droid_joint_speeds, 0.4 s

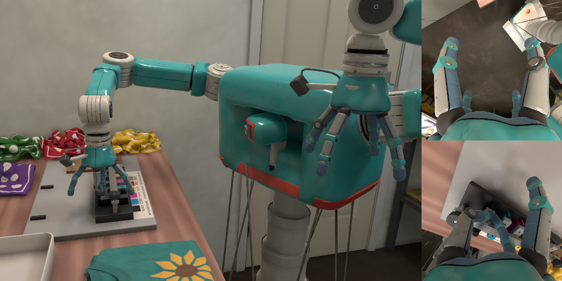R joints 87 60 -85 101 -85 76 3, 475 -232 72, 1 2 -100, -57 -82 -2, 0, tips 0 -3 118, 75 0 122, 0 3 119, -75 0 122. L joints 100 94 -61 124 -57 104 -32, 315 333 301, 1 1 -100, 0 -100 -1, 126, tips 0 73 123, 73 0 123, 0 -73 123, -73 0 123. Torso joints 380. Base. Camera 817 598 488, -62 -73 -30, -77 64 3

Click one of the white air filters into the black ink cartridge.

[0.10, 0.05, 0.06, 0.07, 0.05, 0.07, 0.05, 1.00, 0.000, -0.053, 0.057, 0.052, 0.000, -0.032, 0.000, 0.088, 0.093, -0.051, 0.000, -0.032, 0.00, 0.02, 0.01, 0.02, 0.01, 0.00, 0.00, 0.00, 0.000, 0.000, 0.000, 0.000, 0.000, 0.000, 0.000, 0.000, 0.000, 0.000, 0.000, 0.000, 0.000, 0.000, 0.000, 0.000]
